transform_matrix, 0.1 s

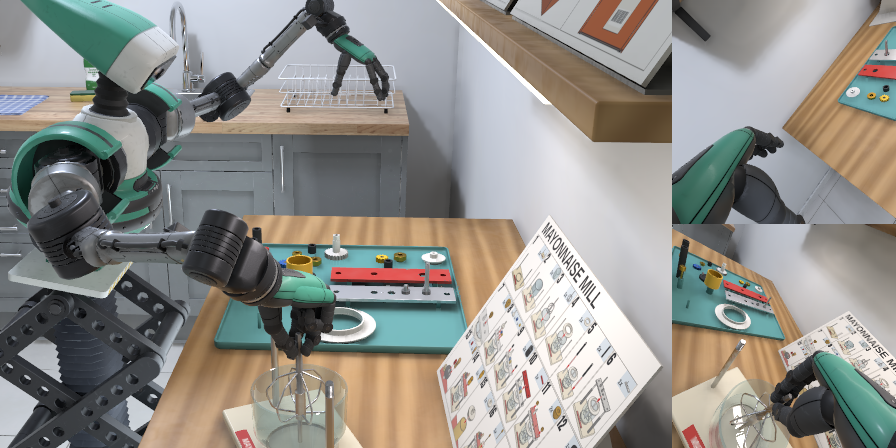R 482 -592 164, 8 13 -99, 63 76 15, 0, tips 15 39 124, 24 51 126, 6 53 125, -10 43 57, -22 42 52. L 529 395 293, 0 1 -100, -94 34 1, 96, tips 15 12 123, 21 -106 124, 4 -106 125, -13 -107 122, -28 -104 102. Base. Camera 575 -1439 640, -5 94 -35, 100 5 0
right matrix: -0.775 0.627 0.078 0.482 0.631 0.764 0.135 -0.592 0.025 0.154 -0.988 0.164; gripper: 0.000; thumb: 0.015 0.039 0.124; index: 0.024 0.051 0.126; middle: 0.006 0.053 0.125; ring: -0.010 0.043 0.057; little: -0.022 0.042 0.052
left matrix: -0.341 -0.940 -0.003 0.529 -0.940 0.341 0.007 0.395 -0.005 0.005 -1.000 0.293; gripper: 0.096; thumb: 0.015 0.012 0.123; index: 0.021 -0.106 0.124; middle: 0.004 -0.106 0.125; ring: -0.013 -0.107 0.122; little: -0.028 -0.104 0.102
base: 0.000 0.000 0.000

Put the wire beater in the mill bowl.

right matrix: -0.775 0.627 0.077 0.482 0.631 0.764 0.135 -0.592 0.026 0.153 -0.988 0.157; thumb: 0.016 0.045 0.122; index: 0.023 0.048 0.125; middle: 0.006 0.051 0.124; little: -0.021 0.042 0.052
left matrix: -0.341 -0.940 -0.003 0.529 -0.940 0.341 0.007 0.395 -0.005 0.006 -1.000 0.293
